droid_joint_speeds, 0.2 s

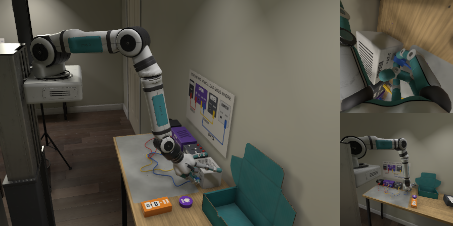R joints 33 74 93 -45 -29 -129, 622 -262 44, 64 0 -77, -62 60 -51, 90, tips 0 -124 123, 14 -6 146, -12 -17 93, -9 12 146, -112 -36 129. Torso joints 947. Base. Camera 178 -1149 745, 30 88 -37, 95 -30 5

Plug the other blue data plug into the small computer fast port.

[-0.01, 0.01, -0.03, -0.01, 0.01, 0.02, 0.52, 0.000, 0.000, 0.000, 0.000, 0.000, 0.000, 0.000, 0.000, 0.000, 0.000, 0.000, 0.000, 0.000, 0.000, 0.000, 0.000, 0.000, 0.000, 0.00]
